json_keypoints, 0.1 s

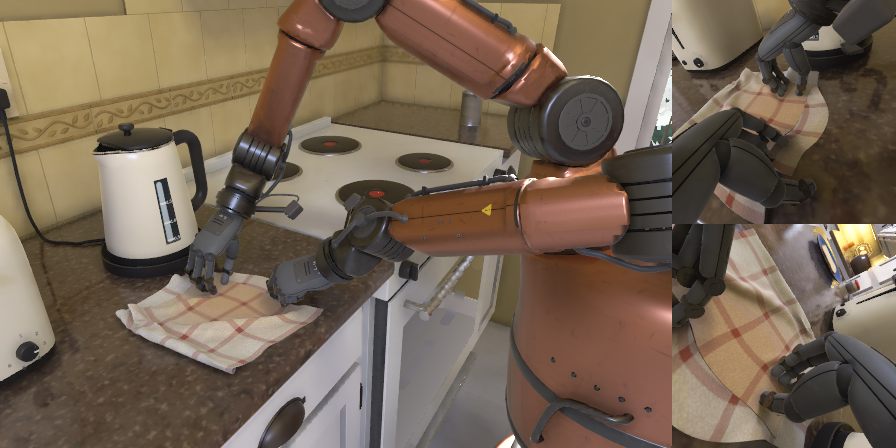R 277 -596 927, 1 -12 -99, 100 0 2, 17, tips 12 24 104, 17 54 105, 4 54 105, -11 54 102. L 230 -478 928, -42 -38 -82, -71 71 3, 29, tips 12 -11 105, 12 -68 105, 6 -37 61, -8 -34 55. Camera 740 -81 1353, -76 -48 -43, -53 85 0
{"right": {"points": [275.4, -581.2, 1046.5, 258.8, -595.8, 927.1, 295.5, -595.9, 927.7], "thumb": [12.2, 24.4, 104.3], "index": [17.4, 53.5, 105.0], "middle": [3.8, 53.8, 105.5], "ring": [-10.6, 54.0, 102.2]}, "left": {"points": [280.9, -432.0, 1026.9, 213.0, -461.1, 929.2, 247.3, -495.4, 927.6], "thumb": [12.4, -11.1, 104.5], "index": [12.1, -68.0, 104.9], "middle": [5.6, -36.6, 61.4], "ring": [-8.3, -33.8, 55.4]}}

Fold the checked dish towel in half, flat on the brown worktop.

{"right": {"points": [275.4, -581.2, 1045.1, 258.6, -595.5, 925.7, 295.6, -595.7, 926.2], "thumb": [13.9, 23.5, 104.5], "index": [17.9, 53.9, 105.2], "middle": [4.0, 53.5, 104.8], "ring": [-10.6, 54.4, 102.1]}, "left": {"points": [275.8, -429.3, 1045.3, 208.7, -457.7, 945.7, 251.9, -495.2, 943.8], "thumb": [12.4, -8.1, 104.5], "index": [12.1, -74.0, 104.9], "middle": [5.6, -36.6, 62.6], "ring": [-8.3, -33.9, 55.5]}}
